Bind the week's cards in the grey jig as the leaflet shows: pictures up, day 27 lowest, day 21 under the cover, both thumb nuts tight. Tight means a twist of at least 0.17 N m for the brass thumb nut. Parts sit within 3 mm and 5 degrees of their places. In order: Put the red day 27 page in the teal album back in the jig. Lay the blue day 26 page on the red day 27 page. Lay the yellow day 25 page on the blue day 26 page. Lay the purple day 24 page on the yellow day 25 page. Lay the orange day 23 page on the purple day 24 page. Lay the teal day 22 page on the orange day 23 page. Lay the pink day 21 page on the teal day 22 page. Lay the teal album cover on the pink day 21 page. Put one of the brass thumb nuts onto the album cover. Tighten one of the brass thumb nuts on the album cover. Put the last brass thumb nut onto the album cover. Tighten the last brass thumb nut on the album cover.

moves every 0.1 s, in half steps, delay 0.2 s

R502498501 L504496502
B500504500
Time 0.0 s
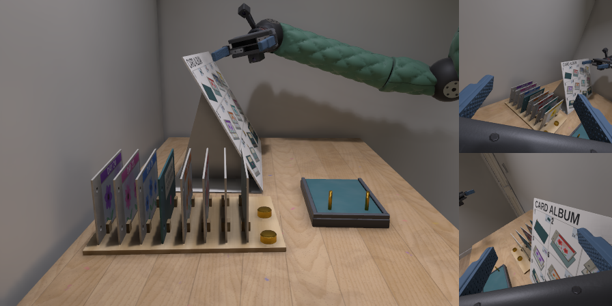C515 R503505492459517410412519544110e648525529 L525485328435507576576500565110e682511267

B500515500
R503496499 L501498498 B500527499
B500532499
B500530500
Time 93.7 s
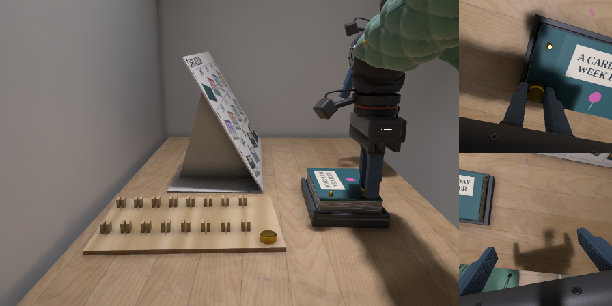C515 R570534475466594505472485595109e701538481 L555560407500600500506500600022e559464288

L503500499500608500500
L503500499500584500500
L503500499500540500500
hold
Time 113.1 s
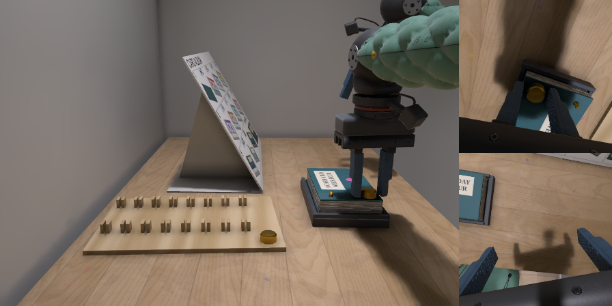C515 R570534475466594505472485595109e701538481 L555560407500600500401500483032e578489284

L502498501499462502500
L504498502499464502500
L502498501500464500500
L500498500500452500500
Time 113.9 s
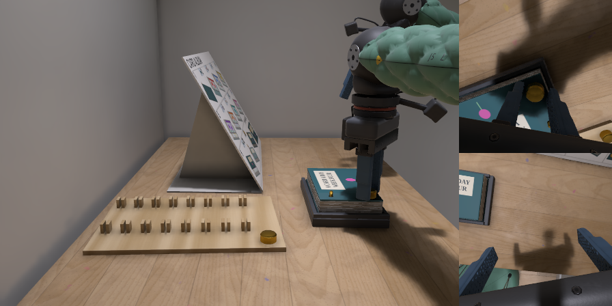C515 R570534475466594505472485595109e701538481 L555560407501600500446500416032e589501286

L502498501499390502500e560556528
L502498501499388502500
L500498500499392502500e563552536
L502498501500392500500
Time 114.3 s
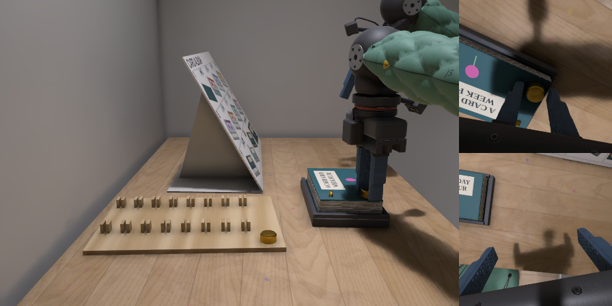C515 R570534475466594505472485595109e701538481 L555560407500600499526499403032e603513291

L503498499499388502500
L503498499499410502500e560540543
L503498499499452502500
hold
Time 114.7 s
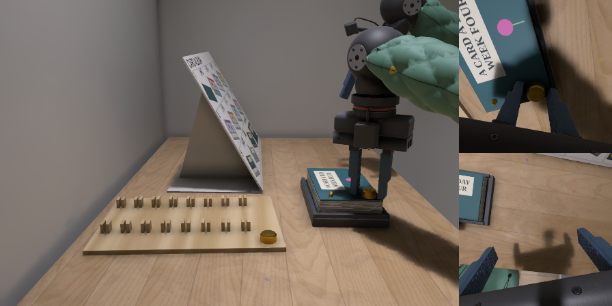C515 R570534475466594505472485595109e701538481 L555560407501600500589499454032e618525300

hold
L500498500500500500467
hold
L503496499
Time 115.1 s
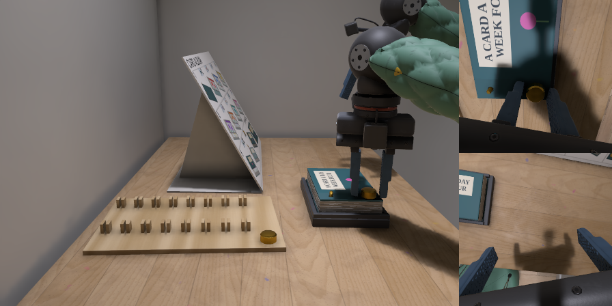C515 R570534475466594505472485595109e701538481 L555560407500600499597500474032e622528303

hold
L503496499502518501500
L503496499502560501500
L503496499500596500500e426454455
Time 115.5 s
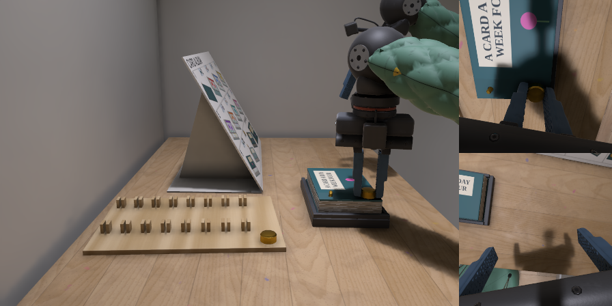C515 R570534475466594505472485595109e701538481 L555560407501600499597499474022e622528303

L501496498500608500500
L501496498500612500500
L501496498500612500500e424440465
L503498499500612500500
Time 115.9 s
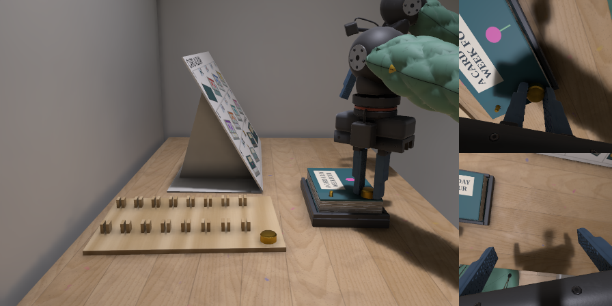C515 R570534475466594505472485595109e701538481 L555560407500600500565500424022e610520295

L503498499500610500500
L503498499500610500500e436440481
L503498499500610500500
L503498499500612500500
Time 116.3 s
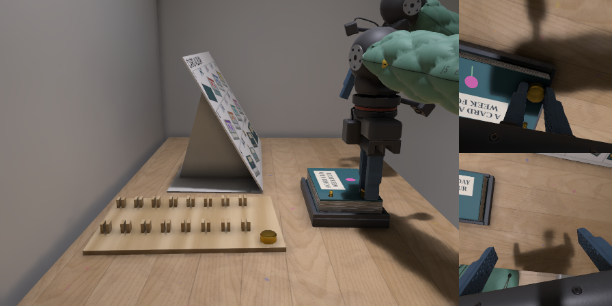C515 R570534475466594505472485595109e701538481 L555560407500600500487500401022e596508288

L503498499500608500500
L503498499500608500500e443442495
L503498499500610500500
L503498499500598500500
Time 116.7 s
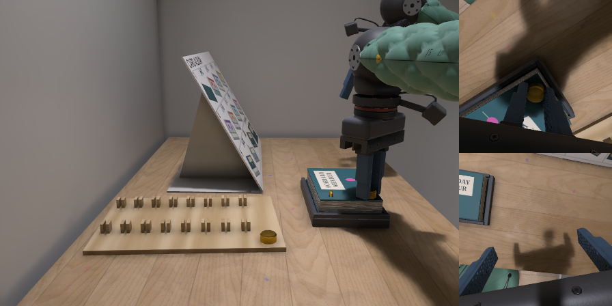C515 R570534475466594505472485595109e701538481 L555560407500600500418500442022e584495285

L501498498498570499500
L501498498498548499500
L501498498500538500500
L503498499500536500500
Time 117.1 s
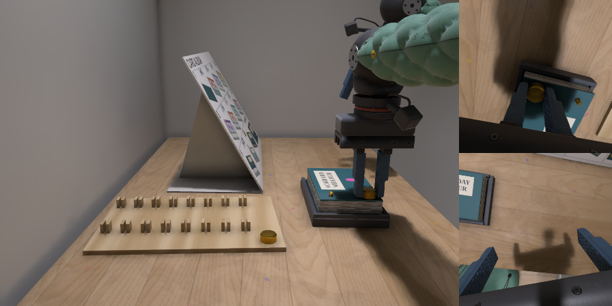C515 R570534475466594505472485595109e701538481 L555560407500600500400500508022e574485284

L503498499500536500500
L503498499500538500500
L503498499500538500500
L503498499500536500500
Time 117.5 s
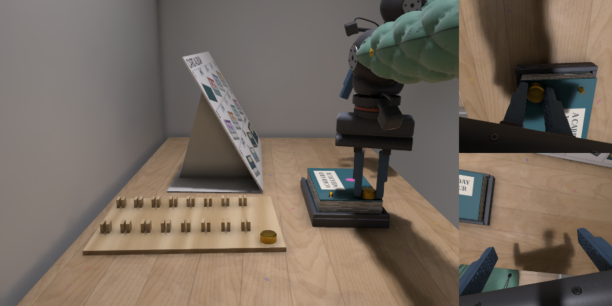C515 R570534475466594505472485595109e701538481 L555560407500600500406500535022e571481285

L503498499500536500500
L503498499500538500500e480476506
L503498499500488500500
hold
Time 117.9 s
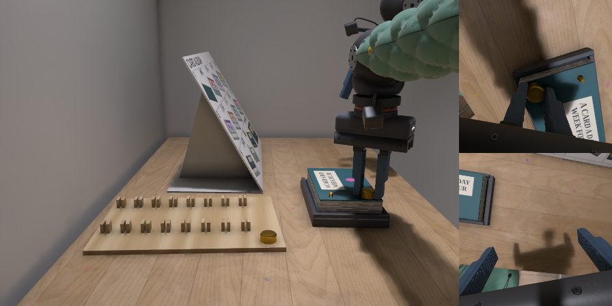C515 R570534475466594505472485595109e701538481 L555560407500600500420500559022e569478285

hold
hold
hold
L502498501500498500511
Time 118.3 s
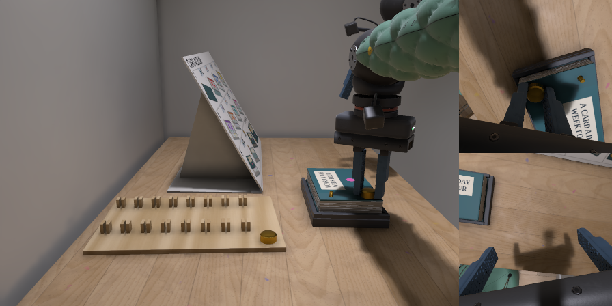C515 R570534475466594505472485595109e701538481 L555560407500600500417500556022e568478285

hold
hold
hold
L501488498
L501474498
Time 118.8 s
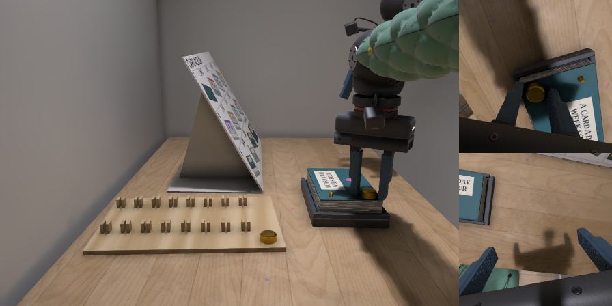C515 R570534475466594505472485595109e701538481 L555560407500600500417500555033e569478285

L492464494500490500500
L475462487500470500500
L459470478500450500500
L445484472500434500500
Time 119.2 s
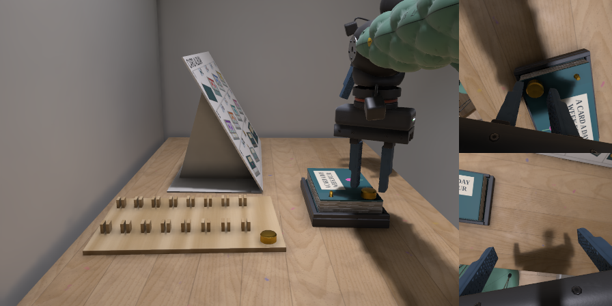C515 R570534475466594505472485595109e701538481 L554556406500600500415500552033e568476284

L437496469500424500500
L437500469500422500500
L436498468499422502500
L436498468499422502500
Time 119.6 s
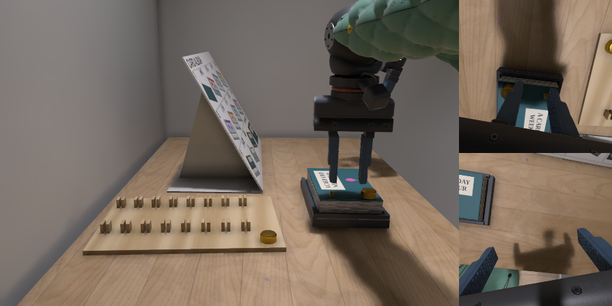C515 R570534475466594505472485595109e701538481 L543553401501600500400501509033e572478280

L436498468499424502500
L438500467500424500500
L437498469500424500500e509512504
L445502472499428502500e506512507
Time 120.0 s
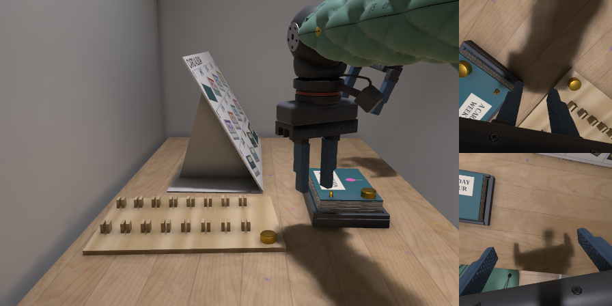C515 R570534475466594505472485595109e701538481 L529553394500600500412500452033e576482278

L457506479499436502500
L475518487499446502500
L489522495499458502500
L498522499499468502500
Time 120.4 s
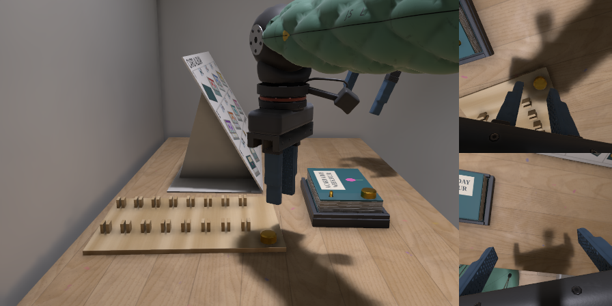C515 R570534475466594505472485595109e701538481 L516554387501600500451500413033e578485278

L502516501500480500500
L502508501500490500500
hold
hold
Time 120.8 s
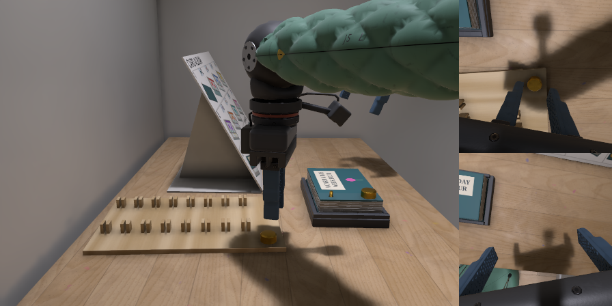C515 R570534475466594505472485595109e701538481 L515559387501600500474500403033e581490280

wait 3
L502496501
hold
hold
L499510502
L495522502
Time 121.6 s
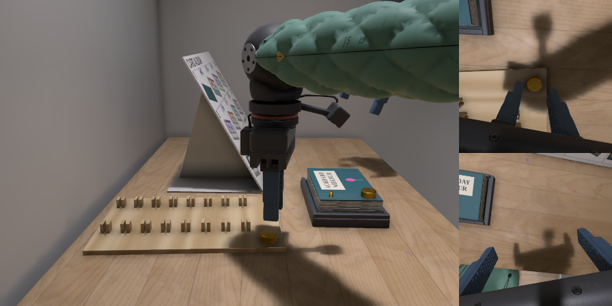C515 R570534475466594505472485595109e701538481 L514559387500600500475500403033e581490281

L495530502
L497532501
L500532500
L502522501502500501467
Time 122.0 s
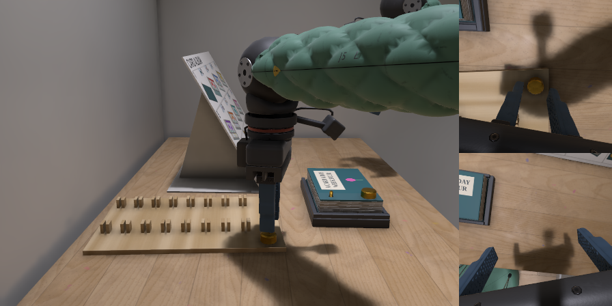C515 R570534475466594505472485595109e701538481 L513565387500600500475500403033e581491282

L502510501
L503502499
hold
hold
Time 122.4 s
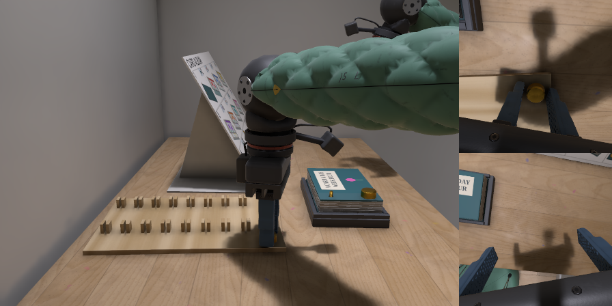C515 R570534475466594505472485595109e701538481 L513569387500600500475500403023e582493284

hold
L502494501
L502480501e488488502
L502460501
L507440503500492500500
L517430512498478499500
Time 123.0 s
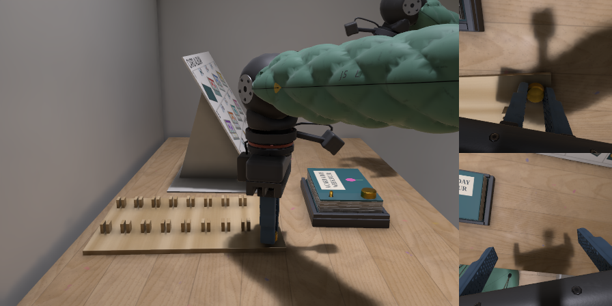C515 R570534475466594505472485595109e701538481 L513568387500600500475500403022e582492283

L531440524498454499500
L548462536500430500500
L556478542500420500500
L556482542500418500500e528548536
